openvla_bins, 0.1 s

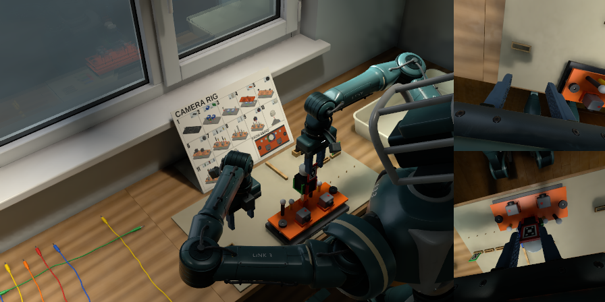R 248 43 1377, 5 76 65, -79 43 -43, 33. L 39 189 1348, 5 75 66, 79 -43 43, 58. Base. Camera 1188, -5 -75 -65

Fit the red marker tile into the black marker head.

128 129 129 128 128 128 58 128 128 128 128 128 128 134 128 128 128
